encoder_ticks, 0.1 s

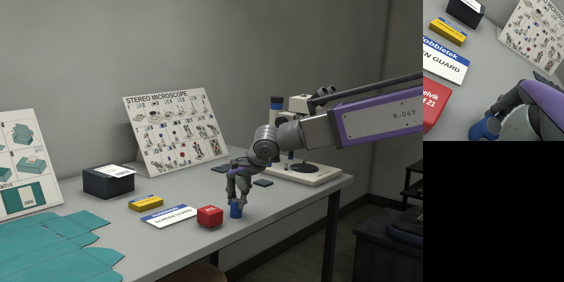R joints -8 71 51 -32 -45 56, 650 30 42, 0 0 -100, 86 -50 0, 28, tips 15 25 122, 24 67 123, 7 68 122, -8 30 75, -17 31 67. Torso joints 700. Base. Camera 62 1126 530, 51 -83 -24, -85 -53 3
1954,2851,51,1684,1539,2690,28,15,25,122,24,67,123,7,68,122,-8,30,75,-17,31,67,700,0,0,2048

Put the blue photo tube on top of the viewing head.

1954,2851,51,1684,1539,2690,13,16,36,119,23,60,122,6,62,122,-8,29,71,-16,30,63,700,0,0,2048
